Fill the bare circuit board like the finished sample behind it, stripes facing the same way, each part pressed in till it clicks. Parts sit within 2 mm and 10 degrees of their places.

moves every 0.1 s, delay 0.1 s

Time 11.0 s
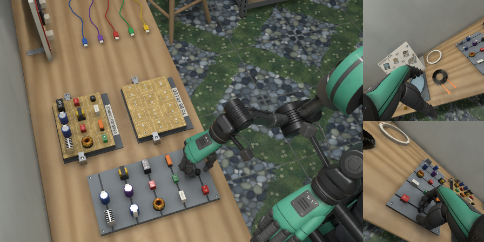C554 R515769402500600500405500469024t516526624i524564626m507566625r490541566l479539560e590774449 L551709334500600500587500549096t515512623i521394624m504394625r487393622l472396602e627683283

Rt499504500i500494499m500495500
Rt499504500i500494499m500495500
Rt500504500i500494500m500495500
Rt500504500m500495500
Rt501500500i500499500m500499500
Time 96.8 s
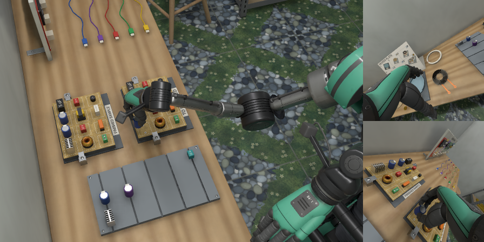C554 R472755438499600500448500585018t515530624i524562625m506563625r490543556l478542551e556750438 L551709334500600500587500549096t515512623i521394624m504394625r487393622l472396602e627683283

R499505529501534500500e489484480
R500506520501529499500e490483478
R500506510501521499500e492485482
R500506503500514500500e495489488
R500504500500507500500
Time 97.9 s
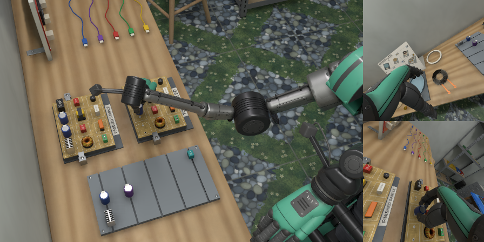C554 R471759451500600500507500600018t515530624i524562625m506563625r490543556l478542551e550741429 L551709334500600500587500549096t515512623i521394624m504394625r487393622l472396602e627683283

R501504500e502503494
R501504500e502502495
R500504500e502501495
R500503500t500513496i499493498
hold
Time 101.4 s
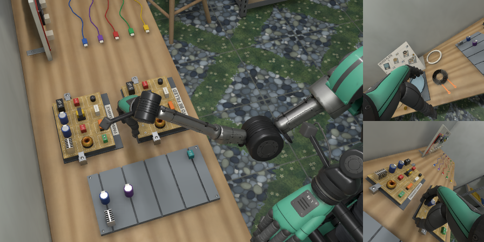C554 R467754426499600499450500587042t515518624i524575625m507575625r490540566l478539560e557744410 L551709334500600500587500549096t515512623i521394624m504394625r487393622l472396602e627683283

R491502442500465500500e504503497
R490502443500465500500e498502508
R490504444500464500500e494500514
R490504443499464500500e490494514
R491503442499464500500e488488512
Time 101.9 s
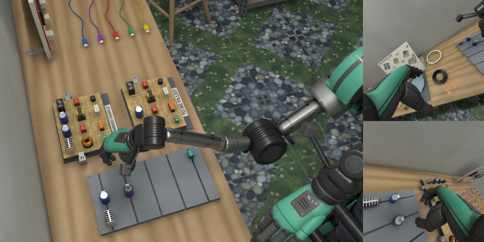C554 R462755396500600500408500539042t515518624i524575625m507575625r490540566l478539560e558745410 L551709334500600500587500549096t515512623i521394624m504394625r487393622l472396602e627683283

R491503444499465500500e486483510
R492504453499468500500e487481507
R493505464499473500500e490482503
R495506477499480500500
R497507488499487500500
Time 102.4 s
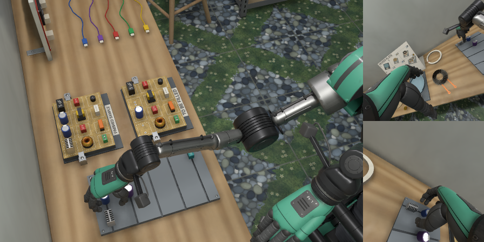C554 R457757370500600501402500481042t515518624i524575625m507575625r490540566l478539560e551736413 L551709334500600500587500549096t515512623i521394624m504394625r487393622l472396602e627683283

R499504495499493501500
hold
R500500501499500500500
hold
R500501501t500502500i500498500m500497500
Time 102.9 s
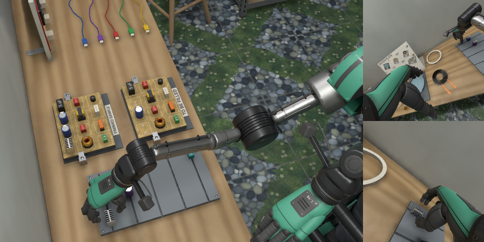C554 R456759366500600500405500469042t515518624i524575625m507575625r490540566l478539560e551735413 L551709334500600500587500549096t515512623i521394624m504394625r487393622l472396602e627683283

R500508501t500505500i500496500m500495500
R500515502
R500515501t500504500i500496500m500495500
R500509501t500504500i500496500m500495500
R501504500t500504500i500496500m500495500
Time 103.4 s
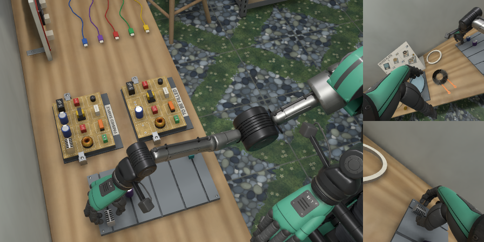C554 R456764367500600500405500469033t515523624i524571625m507570625r490540566l478539560e552737414 L551709334500600500587500549096t515512623i521394624m504394625r487393622l472396602e627683283

Rt500504500i500496500m500495500
Rt500504500i500496500m500495500
Rt500504500i500496500m500495500
Rt500505500i500496500m500495500
Rt500502500i500496500m499500500
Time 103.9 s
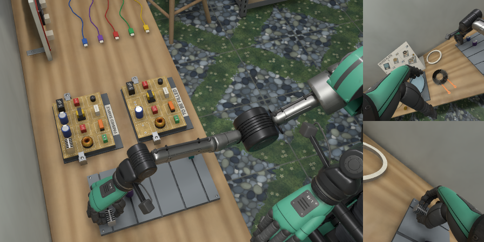C554 R456765367500600500405500469020t515528624i524564625m507562625r490540566l478539560e552738414 L551709334500600500587500549096t515512623i521394624m504394625r487393622l472396602e627683283

Rt500499500i500496501
Rt500502499i499500500m500498499
Rt500507498i499499499m500495498
R500499500t501512497i499497498m500494498r500500497l501501498
R500493500t501513497i499495499m500493498
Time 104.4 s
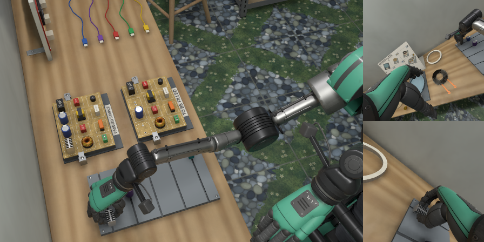C554 R456765367500600500405500469018t515529624i524562625m506561625r490540566l478539560e552738414 L551709334500600500587500549096t515512623i521394624m504394625r487393622l472396602e627683283

R500485501i499495499r500500497l501501497
R502476507r500500497
R505470516l500500498e496499512
R508475531m499493497r500500497l500500498
R511484543
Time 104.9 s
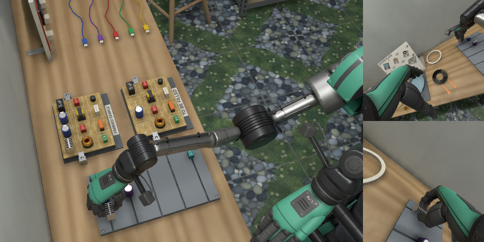C554 R457757370500600500405500469016t515531624i523562626m507561626r490540561l479540556e551737416 L551709333500600500587500549096t515512623i521394624m504394625r487393622l472396602e627683283

R513495550i500495498r500501497l500501498
R513499552e506521538
R513502552t500511497r500501498l500501498e507518539
R513502552
R513502551r500501498l500501498
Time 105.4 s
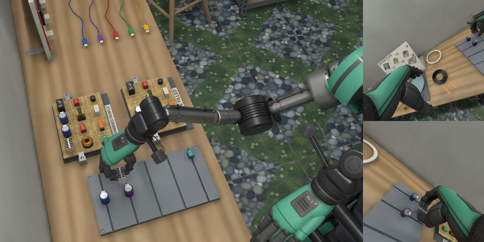C554 R464753394499600500405499469016t515531624i524562625m506561626r490541558l478541553e553747433 L551709334500600500587500549096t515512623i521394624m504394625r487393622l472396602e627683283

R513502551
R513502551
R514502551
R513503550
R512505548
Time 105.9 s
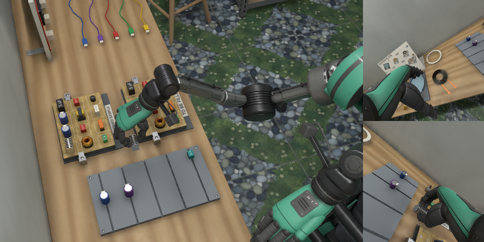C554 R471754420499600500405499469016t515531624i524562625m506561626r490542556l478542551e560753449 L551709334500600500587500549096t515512623i521394624m504394625r487393622l472396602e627683283

R510509539
R508512528
R504512515
R501509505
R500505500
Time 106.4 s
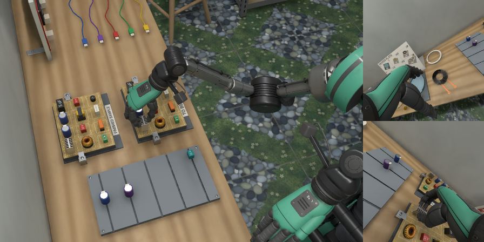C554 R475759438500600500405500469016t515531624i524562625m506561626r490542556l478542551e567757459 L551709334500600500587500549096t515512623i521394624m504394625r487393622l472396602e627683283

R500501500501500500500
hold
hold
hold
hold
R500501500500498500500
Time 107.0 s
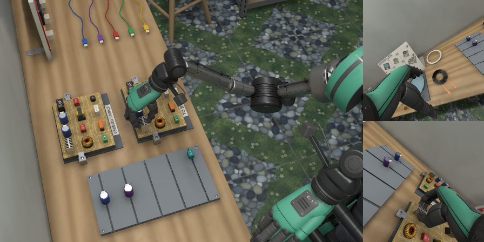C554 R475760438500600501405500469016t515531624i524562625m506561626r490542556l478542551e567757459 L551709334500600500587500549096t515512623i521394624m504394625r487393622l472396602e627683283

R500502500500497500500
R501502501
R501503501500499500500
R500504500
R500505500
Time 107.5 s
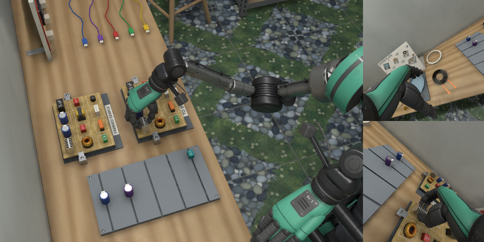C554 R475762438500600501406500466016t515531624i524562625m506561626r490542556l478542551e568758459 L551709334500600500587500549096t515512623i521394624m504394625r487393622l472396602e627683283

R500503500
hold
hold
R500501500t500506499i499497500m500497499
Rt500499500i500499500m500499500
Ri500501500m500501500
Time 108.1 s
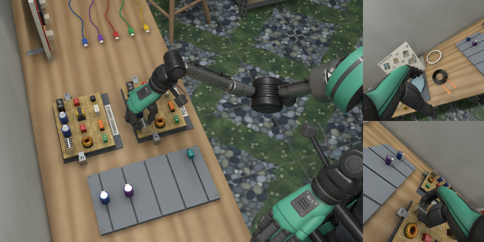C554 R475763438500600501406500466016t515531624i524562625m506561626r490542556l478542551e568758459 L551709334500600500587500549096t515512623i521394624m504394625r487393622l472396602e627683283

R501499500t500499500i500502500m500502500
R501496500t500498500i500503500m500502500
R500492500t500497500i500503500m500503500
R497488499t500496500i500504500m500506500r500500503l501498502
R494486497r500499503l500499503
